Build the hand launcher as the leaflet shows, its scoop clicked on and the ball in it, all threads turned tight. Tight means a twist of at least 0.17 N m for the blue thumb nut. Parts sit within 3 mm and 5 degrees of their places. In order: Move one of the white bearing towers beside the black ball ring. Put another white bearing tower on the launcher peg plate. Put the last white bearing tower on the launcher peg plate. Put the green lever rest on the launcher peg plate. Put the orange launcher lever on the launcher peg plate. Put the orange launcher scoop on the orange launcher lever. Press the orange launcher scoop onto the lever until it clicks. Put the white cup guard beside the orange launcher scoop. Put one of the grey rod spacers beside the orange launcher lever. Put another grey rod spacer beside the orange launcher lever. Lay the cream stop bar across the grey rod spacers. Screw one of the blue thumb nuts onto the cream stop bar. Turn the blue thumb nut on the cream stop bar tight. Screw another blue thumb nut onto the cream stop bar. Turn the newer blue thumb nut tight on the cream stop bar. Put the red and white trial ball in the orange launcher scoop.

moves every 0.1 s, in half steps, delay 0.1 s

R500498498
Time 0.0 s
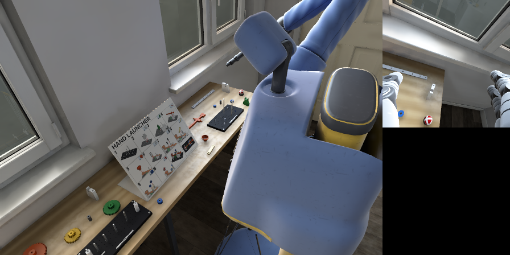C538 R558657629445556562553466578152t500408677i515590678m485590678e665532521

R500496498
R500490498e502498506
R500482498e502490508
R500474498e504482508
R500468498e504478508
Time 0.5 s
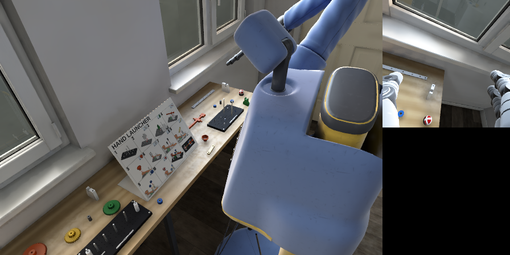C538 R558655629445556562553466578152t500408677i515590678m485590678e665530521

R500462498e502470508
R498456498e502464506
R498450496e502462502
R500446496e502460500
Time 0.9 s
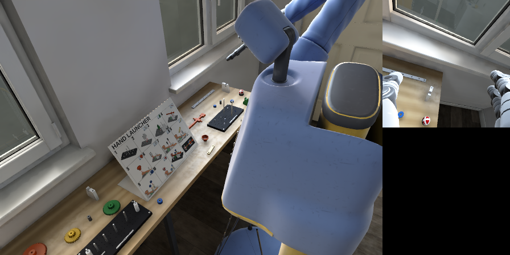C538 R558647629445556562553466578152t500408677i515590678m485590678e665522521

R500448498e502460502
R500454498e502464506
R498458498e502466508
R498458498e502466508
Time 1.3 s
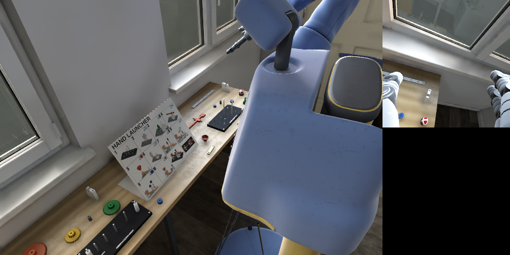C538 R558636629445556562553466578152t500408677i515590678m485590678e665512519

R500456498e502466506
R500456498e504466508
R498456498e504466508
R498458498e502466508
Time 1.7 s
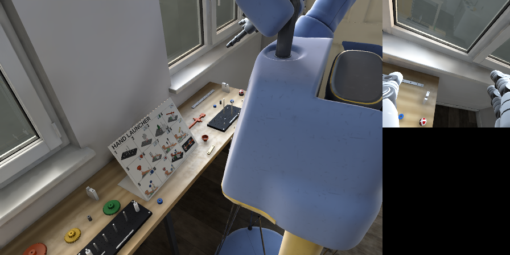C538 R558627629445556562553466578152t500408677i515590678m485590678e665503519

R500460496e502468508
R500458496e504466506
R500456498e504466508
R500458498e504466510
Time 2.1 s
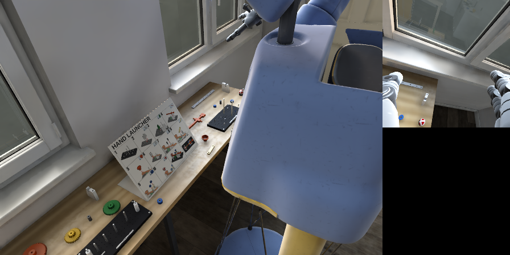C538 R558618629445556562553466578152t500408677i515590678m485590678e665494519

R498456498e502464508
R498456498e502466508
R500454498e502466506
R500456496e504466506
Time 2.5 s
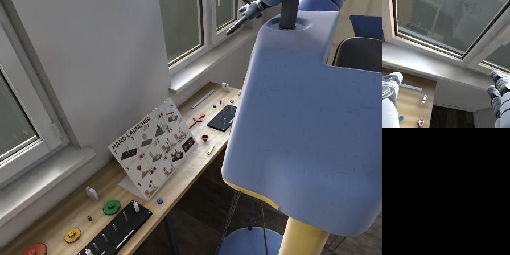C538 R558609629445556562553466578152t500408677i515590678m485590678e665485520

R500456496e502466506
R500458498e502466508
R498460498e504468510
R498458498e504468510
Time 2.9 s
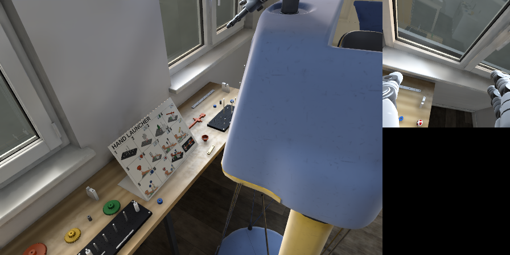C538 R558600629445556562553466578152t500408677i515590678m485590678e664476519

R500456498e504466508
R500454496e502464506
R498456496e502464508
R498456496e502466508
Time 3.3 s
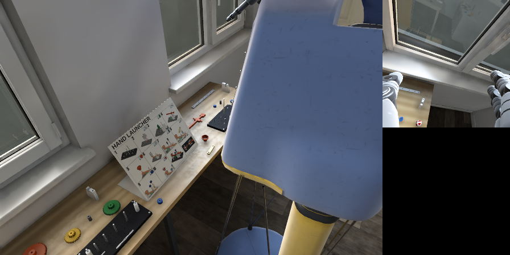C538 R558591629445556562553466578152t500408677i515590678m485590678e665467519

R500456498e504466506
R500458498e504468508
R500458498e504468510
R500458496e502466508
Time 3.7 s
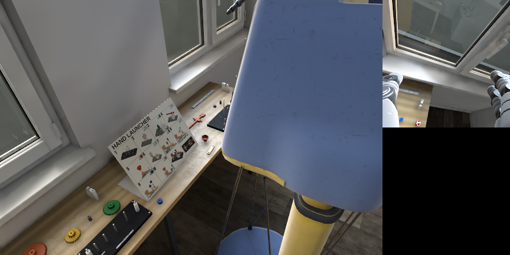C538 R558582629445556562553466578152t500408677i515590678m485590678e665458519

R500458496e502466508
R498462496e504468512
R498468498e504472518
R500476498e504482514
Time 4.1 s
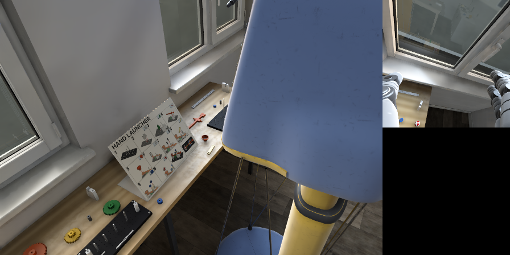C538 R558574629445556562553466578152t500408677i515590678m485590678e665449520

R500484498e504492508
hold
hold
hold
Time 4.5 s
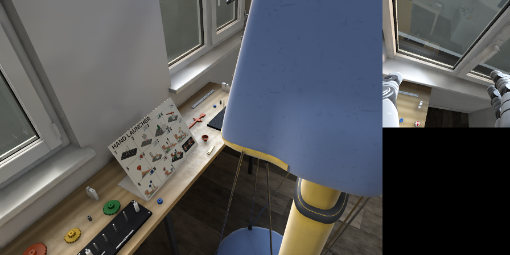C538 R558571629445556562553466578152t500408677i515590678m485590678e665446521

hold
hold
B498502499
B491508495
B481518489
